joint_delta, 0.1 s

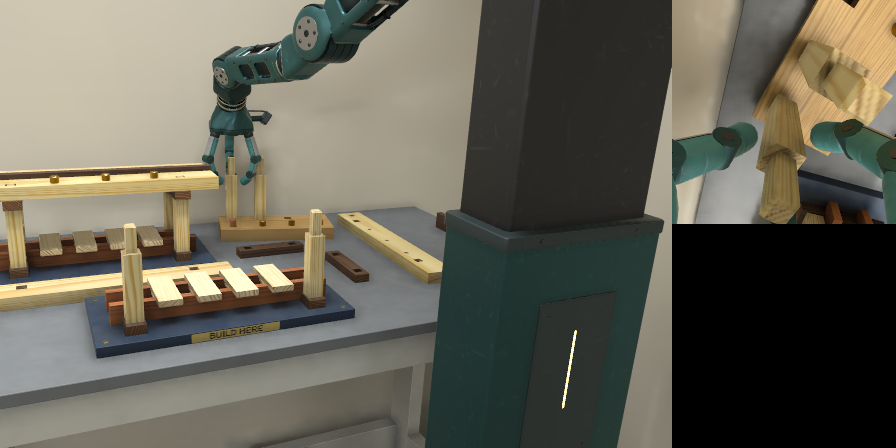R joints -20 48 35 -26 -50 -137, 649 163 121, 0 0 -100, -98 21 0, 42, tips 0 -29 153, 25 15 153, -25 14 152. Torso joints 812. Base. Camera -656 543 425, 86 -42 -28, -42 -90 5

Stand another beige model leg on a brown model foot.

R500510458485529522492t500505500i495497500m504498500 B500500500
